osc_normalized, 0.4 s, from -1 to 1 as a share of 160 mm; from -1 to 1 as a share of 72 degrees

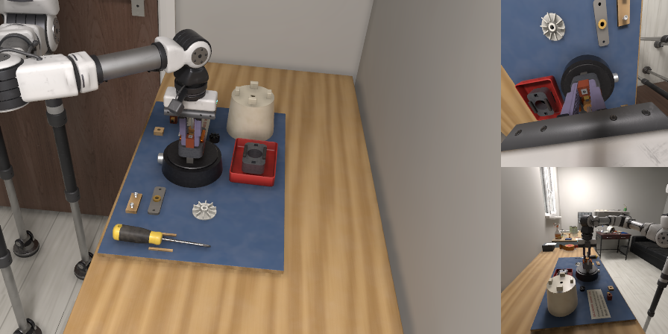R 665 -18 125, 0 -1 -100, -94 -33 0, 19. Base. Camera 1122 -900 827, -26 75 -61, 92 38 8

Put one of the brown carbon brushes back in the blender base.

[0.000, 0.000, 0.012, 0.000, 0.000, 0.000, 0.43, 0.000, 0.000, 0.000]
